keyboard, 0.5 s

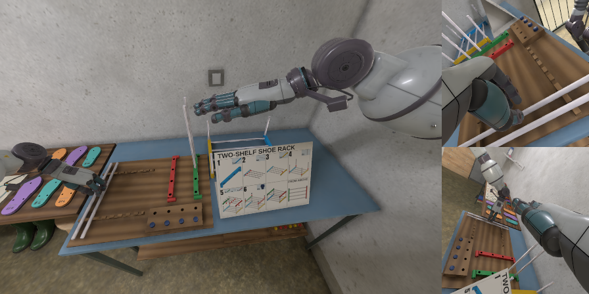R 49 264 338, -27 96 6, -94 -28 21, 35, tips 73 128 92, 37 177 119, 6 190 126. L -568 617 356, 1 100 -1, -99 0 -13, 12, tips 21 -42 153, 30 -74 155, 6 -74 155. Base. Head -7 43. Camera 690, 0 69 73, 100 0 0

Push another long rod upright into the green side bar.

R> x1 L> f5 s1 x1
